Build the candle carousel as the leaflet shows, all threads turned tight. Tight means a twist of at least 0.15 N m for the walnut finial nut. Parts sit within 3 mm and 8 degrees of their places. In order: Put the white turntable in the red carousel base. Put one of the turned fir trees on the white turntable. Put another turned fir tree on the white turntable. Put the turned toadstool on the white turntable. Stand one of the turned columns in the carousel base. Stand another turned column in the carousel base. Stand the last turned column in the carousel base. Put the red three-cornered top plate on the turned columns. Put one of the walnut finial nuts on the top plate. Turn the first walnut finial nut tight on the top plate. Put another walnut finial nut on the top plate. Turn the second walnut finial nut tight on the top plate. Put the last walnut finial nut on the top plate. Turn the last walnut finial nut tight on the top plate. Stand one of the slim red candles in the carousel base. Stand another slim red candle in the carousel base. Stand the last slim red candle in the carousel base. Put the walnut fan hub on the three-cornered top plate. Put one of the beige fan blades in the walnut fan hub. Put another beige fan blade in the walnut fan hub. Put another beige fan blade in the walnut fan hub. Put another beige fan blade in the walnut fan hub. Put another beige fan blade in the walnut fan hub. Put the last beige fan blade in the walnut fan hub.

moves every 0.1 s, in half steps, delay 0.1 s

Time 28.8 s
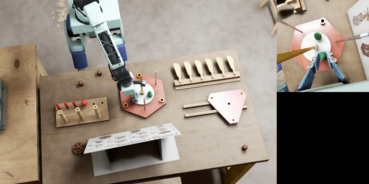C564 R477922444517598502515500401026e433793500

hold
hold
hold
R500488500
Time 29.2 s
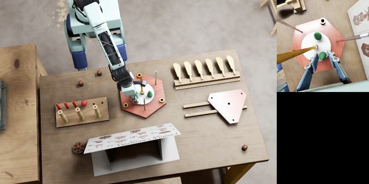C564 R477922444517599503515501401039e433793500

R500468500500502500500
R496442500500506500500e499470532
R485418500500514500500
R462416497499518502500
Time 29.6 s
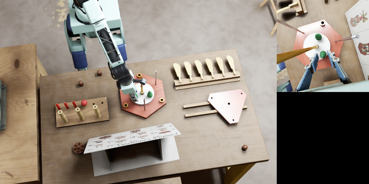C564 R476913444517598502512500401039e432787506

R426434495499522502500
R400458490500522500507
R387482491502520501500
R383498489502520501500
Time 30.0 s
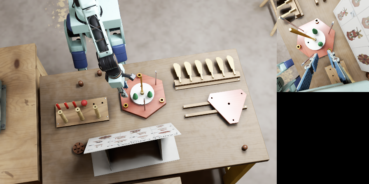C564 R463900443517599499498499400040e426782513

R383502489500518500500
R383500489500518500500
R383500489500518500500
R385506488500518500500
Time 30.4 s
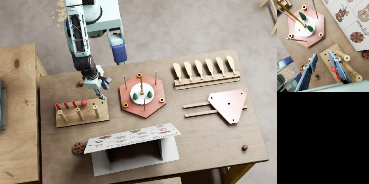C564 R434900440517598497481500402046e415780515

R394520489499520502500
R416538493499518502500
R445552496500516500500
R473552497500514500500
